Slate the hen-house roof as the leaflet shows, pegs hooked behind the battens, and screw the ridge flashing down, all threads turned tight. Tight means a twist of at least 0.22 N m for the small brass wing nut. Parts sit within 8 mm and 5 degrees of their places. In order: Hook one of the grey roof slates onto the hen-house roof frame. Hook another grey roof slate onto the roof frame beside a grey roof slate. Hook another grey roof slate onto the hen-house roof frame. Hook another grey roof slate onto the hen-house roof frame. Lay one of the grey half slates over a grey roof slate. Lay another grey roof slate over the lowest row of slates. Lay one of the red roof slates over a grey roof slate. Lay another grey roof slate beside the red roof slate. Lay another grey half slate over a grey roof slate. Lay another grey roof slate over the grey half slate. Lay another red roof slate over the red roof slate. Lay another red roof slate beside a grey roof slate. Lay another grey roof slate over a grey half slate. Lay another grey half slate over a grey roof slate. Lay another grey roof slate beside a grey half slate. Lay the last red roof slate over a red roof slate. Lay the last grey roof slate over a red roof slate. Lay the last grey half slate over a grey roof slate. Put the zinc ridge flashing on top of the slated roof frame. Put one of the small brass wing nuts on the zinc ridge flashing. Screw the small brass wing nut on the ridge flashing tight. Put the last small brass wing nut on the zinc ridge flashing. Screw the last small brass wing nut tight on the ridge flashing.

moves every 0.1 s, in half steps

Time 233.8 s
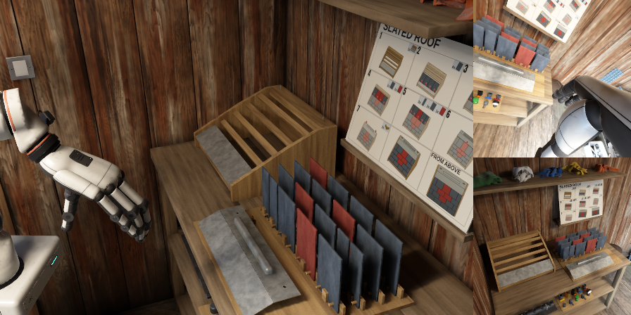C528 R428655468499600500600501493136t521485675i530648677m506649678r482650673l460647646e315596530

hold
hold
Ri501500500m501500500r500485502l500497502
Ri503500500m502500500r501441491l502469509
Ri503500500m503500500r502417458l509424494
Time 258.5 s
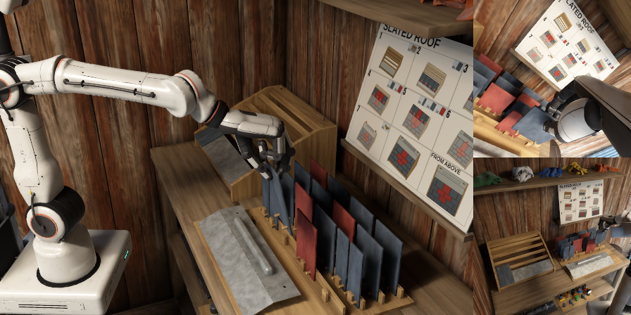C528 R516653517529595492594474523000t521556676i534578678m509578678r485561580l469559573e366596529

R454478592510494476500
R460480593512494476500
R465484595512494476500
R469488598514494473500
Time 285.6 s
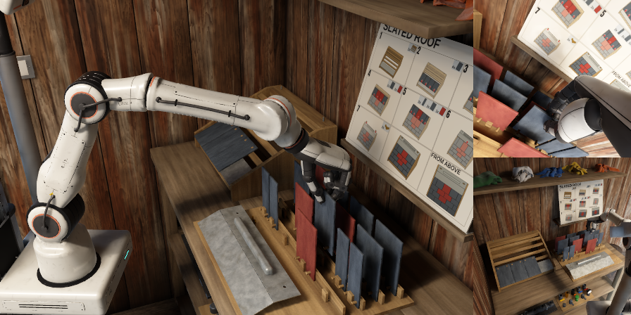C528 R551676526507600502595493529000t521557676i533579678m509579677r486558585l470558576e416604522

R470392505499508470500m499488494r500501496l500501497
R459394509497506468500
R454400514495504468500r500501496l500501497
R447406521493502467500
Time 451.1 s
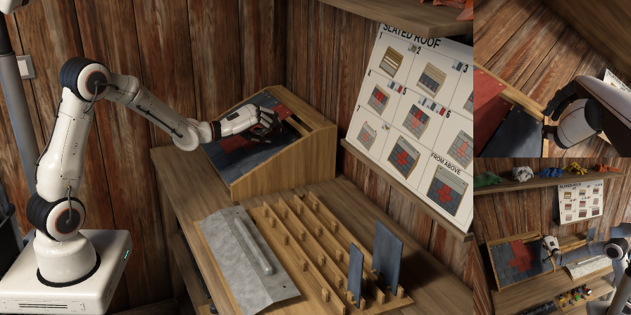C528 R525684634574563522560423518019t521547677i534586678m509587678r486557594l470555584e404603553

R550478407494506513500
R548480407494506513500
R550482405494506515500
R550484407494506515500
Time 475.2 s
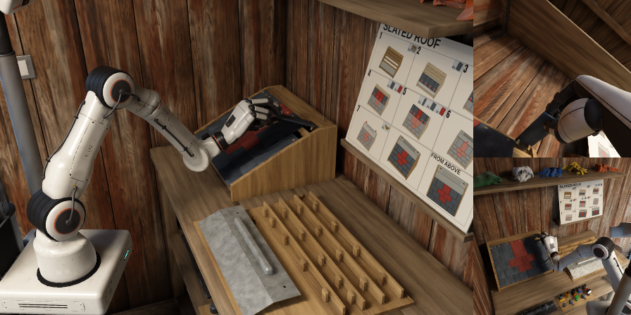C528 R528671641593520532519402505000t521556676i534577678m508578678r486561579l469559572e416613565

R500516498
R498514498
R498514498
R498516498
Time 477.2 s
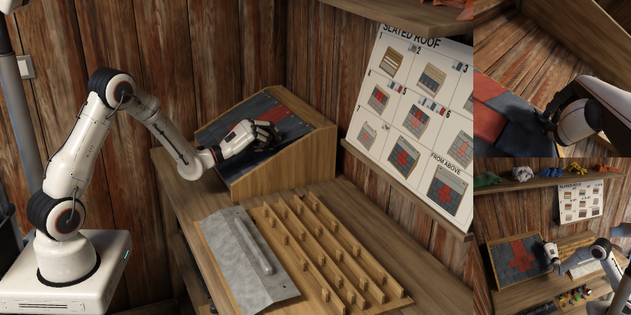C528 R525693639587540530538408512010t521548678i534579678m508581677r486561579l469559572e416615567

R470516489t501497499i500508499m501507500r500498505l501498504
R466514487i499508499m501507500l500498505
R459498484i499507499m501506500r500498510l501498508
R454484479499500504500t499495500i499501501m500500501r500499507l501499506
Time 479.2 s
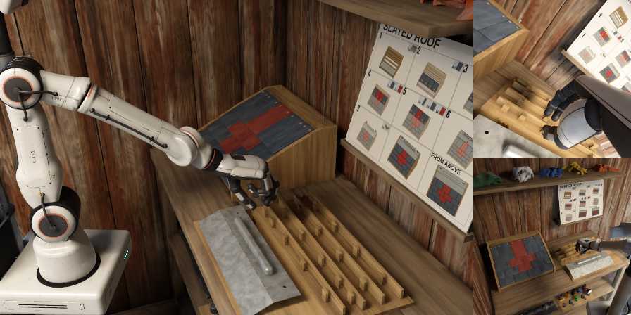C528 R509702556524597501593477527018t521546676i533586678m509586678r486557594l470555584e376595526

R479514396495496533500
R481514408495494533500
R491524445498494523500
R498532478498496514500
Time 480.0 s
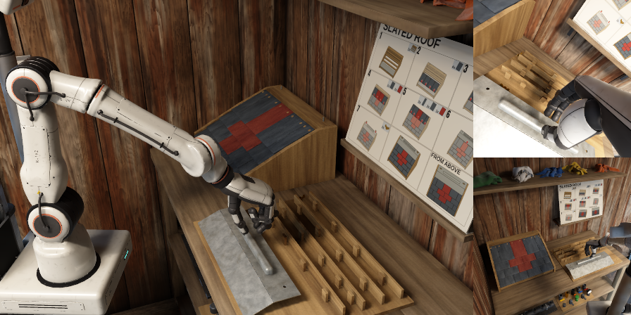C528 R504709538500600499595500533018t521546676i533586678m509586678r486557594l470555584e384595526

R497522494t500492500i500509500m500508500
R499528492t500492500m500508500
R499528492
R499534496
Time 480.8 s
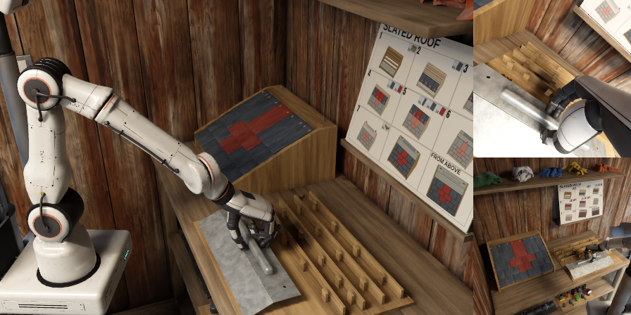C528 R504720536500600499595501533035t521538676i533595678m509595678r486557594l470555584e390596526

hold
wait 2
Rt500505500i500494500m500495500
hold
Rt500505500i500494500m500494500
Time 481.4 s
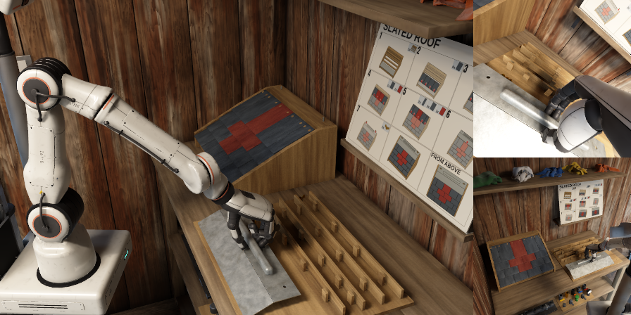C528 R504720536500600499595500533028t521542676i533590678m509591678r486557594l470555584e390596526

Rt500504500i500494500m500494500
Rt500503500i500494500m500494500
Rt500504500i500499499m500499499
Rt499500500i500498499m500499499
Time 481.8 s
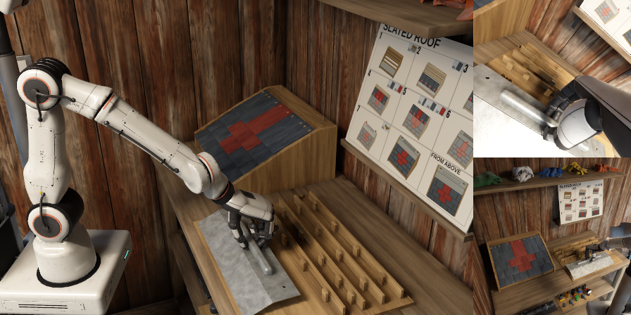C528 R504720536500600499595500533020t521545677i533586678m509587678r486557594l470555584e390596526

Rt501510497i499494498m500495498r500500498l500500499
Rt502519494i498488497m500489496r500500496l501500496
Rt503526491i498485496m499487495r500500496l501501496
Ri498486495r500500496l501501496
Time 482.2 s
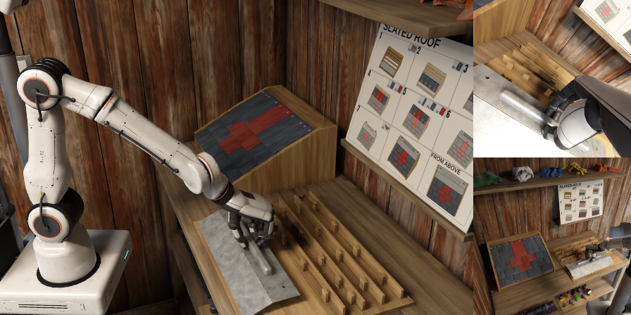C528 R504720536500600499595500533016t522547676i534584678m509584678r486557590l470556581e390596526

Rt503526491i498486495m499488495r500500496l501501496
Rr500501496
Rr500501496l500501497
Rr500501496l500501497
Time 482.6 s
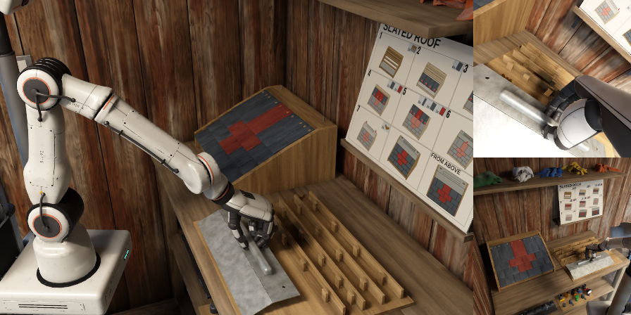C528 R504720536500600499595500532016t521546676i534584678m508584678r486557585l470557576e390596526

R500492500
R500482500r500501497l500501497
R498460500
R498438500r499502498l500501498
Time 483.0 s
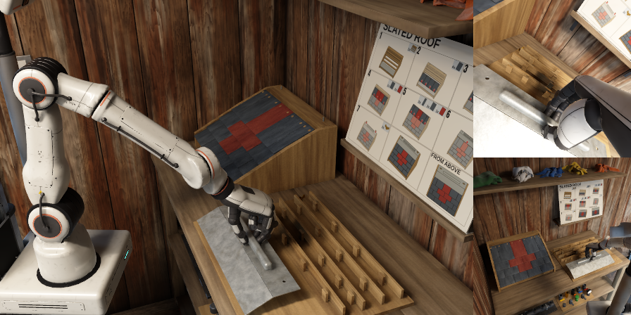C528 R504715537500600499595500533016t521546676i534583678m508584678r486558581l469559573e387596526

R502416510
R504404528
R507400541r500502499
R510402547
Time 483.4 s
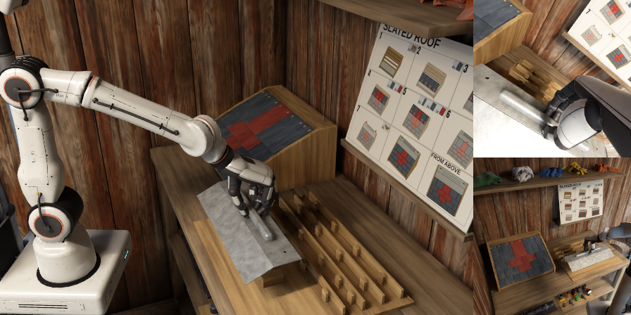C528 R505695543500600499595500532016t521546676i534583678m508584678r486560580l469559572e379595527

R509412543
R508430535
R504454524
R501478508
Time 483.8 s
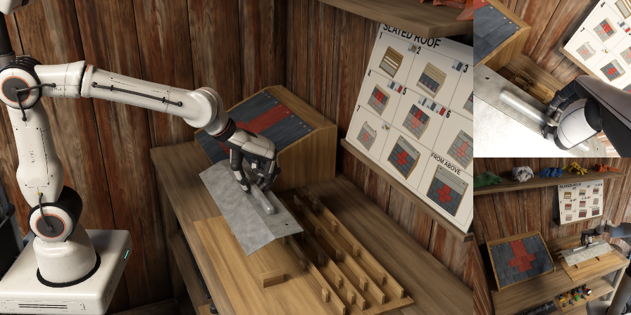C528 R507682550500600499595500532016t522546676i534583678m508584678r486561580l469559572e377595526

hold
hold
R498496500
B499502500
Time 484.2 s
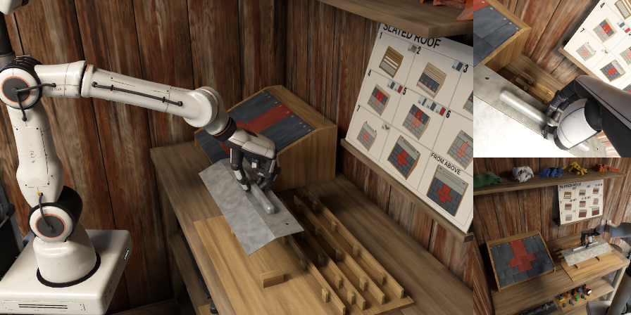C528 R507682550500600499595500533016t521546676i534583678m508584678r486561580l469559572e377595526

B498509500
B497519500
B495530500
B493539499
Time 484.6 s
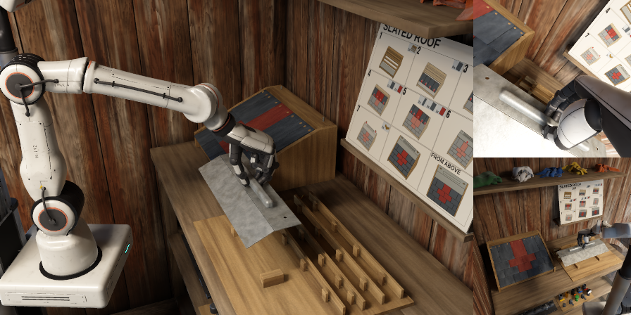C528 R506682560500600500595500533016t521546676i534583678m508584678r486561580l469559572e376595534

B492546499
R498496500 B490553500
B489558500
B489562499
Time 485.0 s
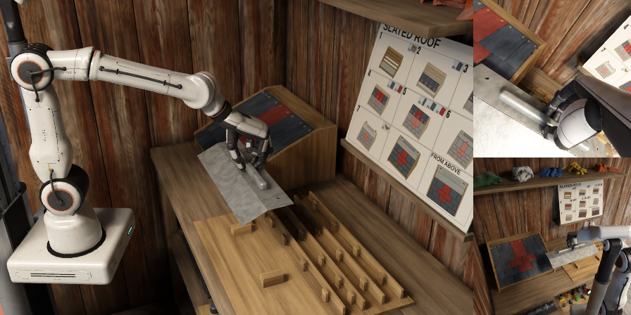C528 R503682584500600500595500532016t521546676i534583678m508584678r486561580l469559572e374595557

B489564499
B488565499
B488565499
B489562500
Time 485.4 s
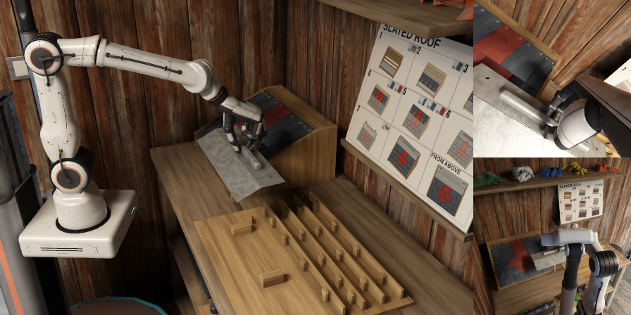C528 R501682613500600499595500532016t522546676i534583678m508584678r486561580l469559572e371595586

B489559500
B490554499
B491548499
B493539500
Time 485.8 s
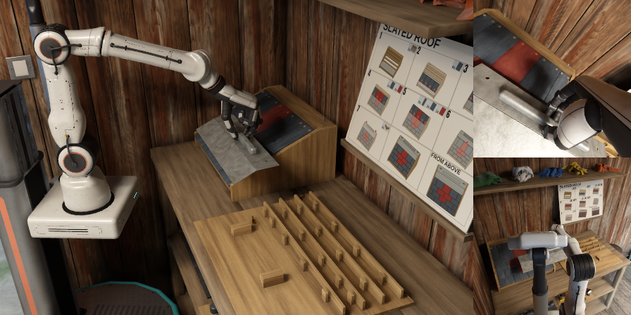C528 R498682636500600499595500532016t522546676i534583678m508584678r486561580l469559572e368595611

B495531500
B496522500
Rt503527490 B498512500
hold
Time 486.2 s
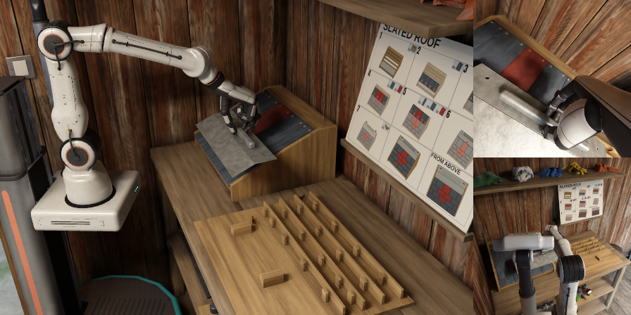C528 R498682644500600499595500532016t522546676i534583678m508584678r486561580l469559572e367595621

hold
R498496498502500502500
hold
hold
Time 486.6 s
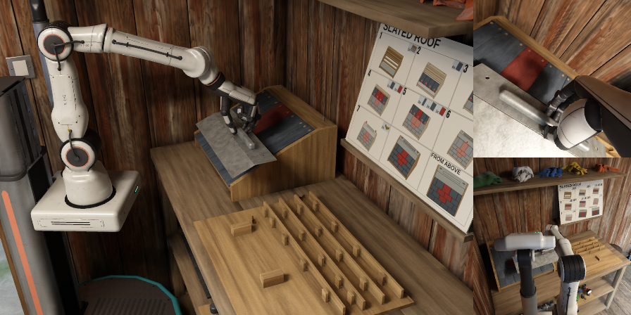C528 R498682644500600500595500532016t522546676i534584678m508584678r486561580l469559572e368595621

hold
hold
R519486519500498502500m500489496
R541476540501496504500
R558470556499496504500
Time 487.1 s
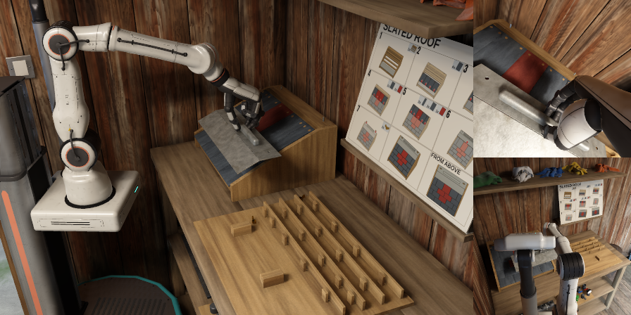C528 R502680649498600500594502533016t522546676i534584678m509584678r486561580l469559572e373595622

R563466563499496504500
R566462568
R566464568500498500500
R562466569500498498500
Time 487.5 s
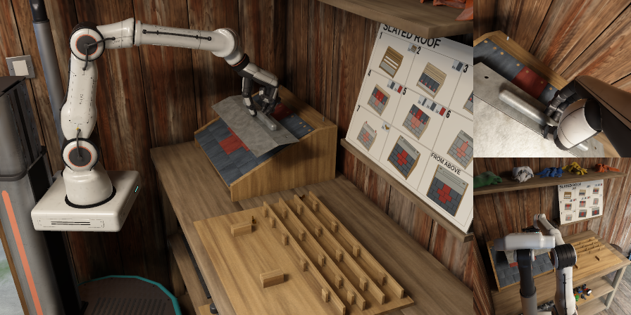C528 R517673663495600499593505535016t522546676i534584678m509584678r486561580l469559572e390598626

R560466569499498496500
R560466571
R560470571501502496500
R557480566503504495500
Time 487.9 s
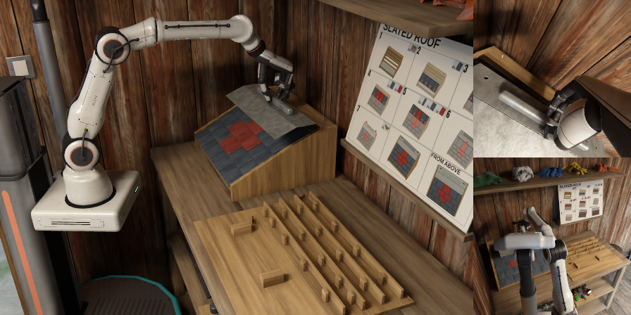C528 R531667679497600498593504536016t522546676i534584678m509584678r486561580l469559572e406604633

R551490555504506497500
R542504534
R531514517
R514510502
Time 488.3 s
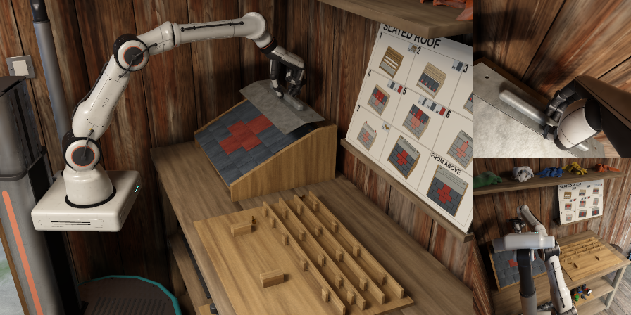C528 R541669688497600499594503533016t522546676i534584678m509584678r486561580l469559572e416611638

R504498497
hold
hold
hold
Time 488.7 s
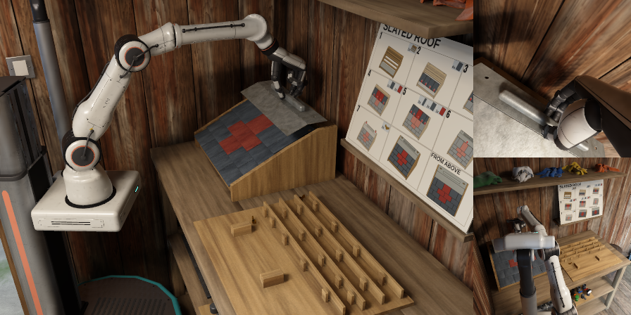C528 R542670689498600499594502533016t522546676i534584678m509584678r486561580l469559572e417611638

hold
R497494494
hold
R497492494
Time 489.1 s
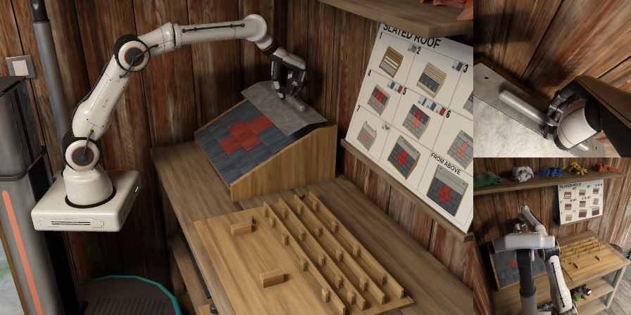C528 R542670688498600499594502533016t522546676i534584678m509584678r486561580l469559572e416611638

hold
hold
hold
R510500515500500498500
R523504533
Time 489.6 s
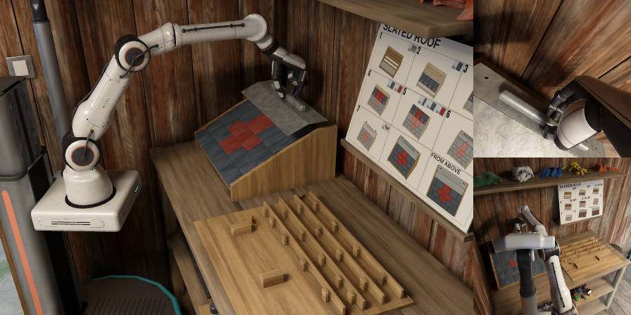C528 R543669689499600499594501533016t522546676i534584678m509584678r486561580l469559572e417612639

R529508540498500498500
R528508538
R523506529500502498500
R517508518
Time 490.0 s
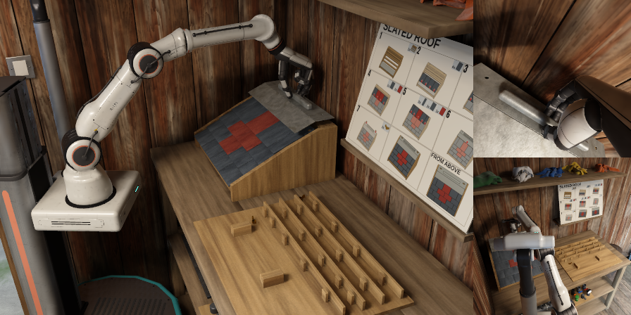C528 R549672697499600498594501533016t522546676i534584678m509584678r486561580l469559572e425620644

R507504507
hold
hold
Rt504527490
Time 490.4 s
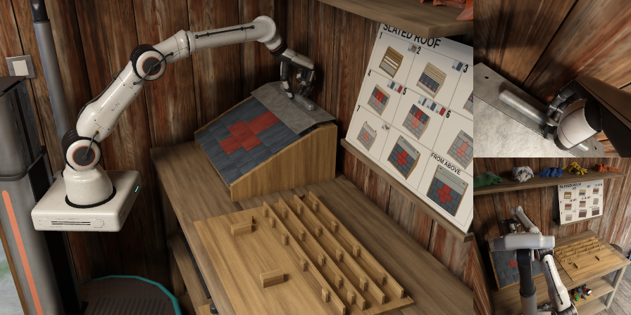C528 R551674699500600498595501532016t522546676i534584678m509584678r486561580l469559572e426621645

hold
hold
R496498499
R496500499
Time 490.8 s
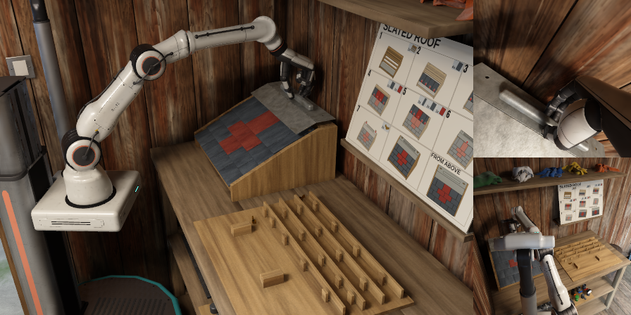C528 R551674699500600498595501532016t522547676i534584678m509584678r486561580l469559572e426621645

R498502498
R498502498
R497504496
R495504497
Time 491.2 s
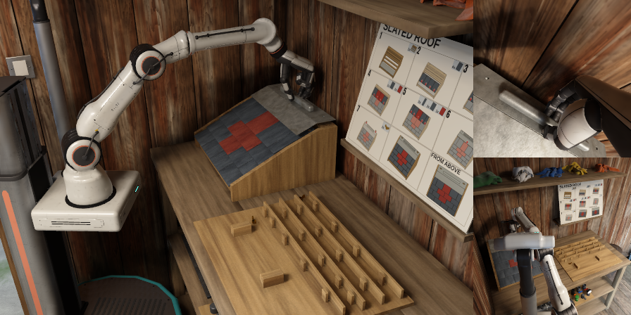C528 R551676699500600498595501533016t522546676i534584678m509584678r486561580l469559572e426621645

R495504497
R498502498
R498502498
R498502498
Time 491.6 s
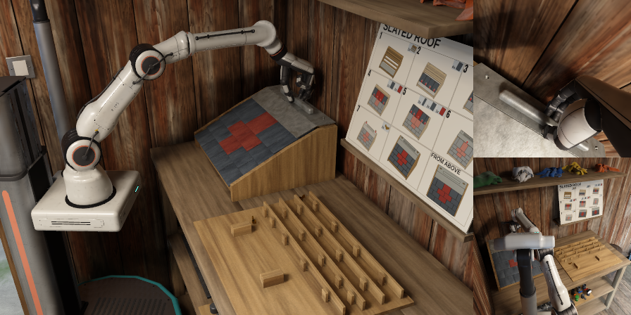C528 R551678699500600498595501533016t522546676i534584678m509584678r486561580l469559572e426620645

R496502499
R496502499
R498500498
R498494498
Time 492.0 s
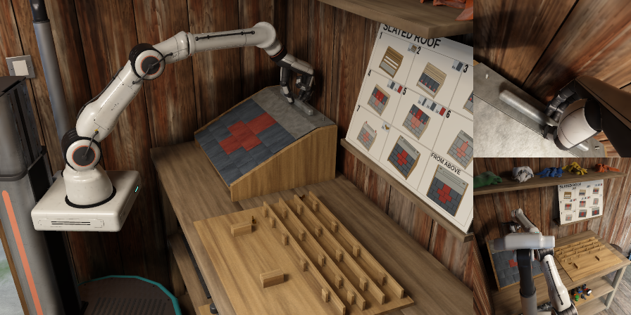C528 R551679699500600498595501533016t522546676i534584678m509584678r486561580l469559572e426620645

hold
hold
hold
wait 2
R497498496500500498500t502514496i499493498m499494498
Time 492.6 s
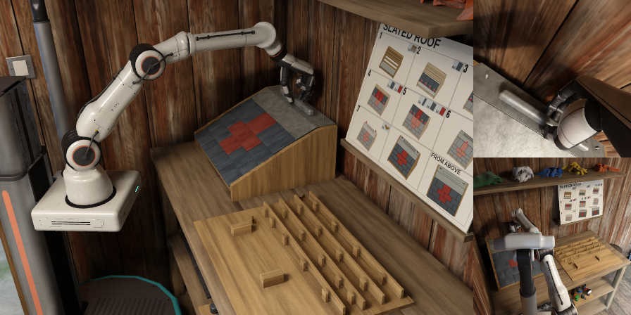C528 R551678699500600498595500533016t522546676i534584678m509584678r486561580l469559572e426620645

Rt500501500i500499500m500499500
Rt500499500i500501500m500501500
Rt500499500i500502500m500502500
Rt500499499m500502499
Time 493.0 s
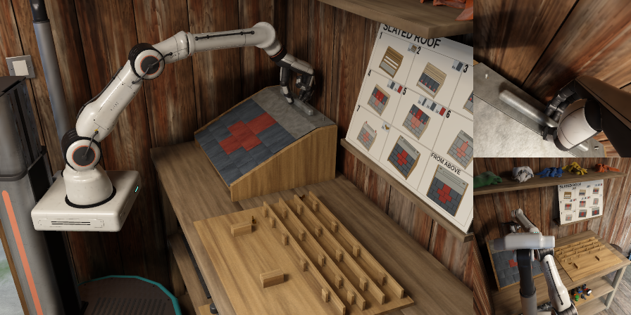C528 R551678699501600498595500533021t522544676i534586678m509586678r486561580l469559572e426620645

Rt500498500i500503500m500503500
Rt500493500i500508500m500508500r500499502l501498504
Rm500507500r500497509l500498505
Rt500497501r500499507l501497505
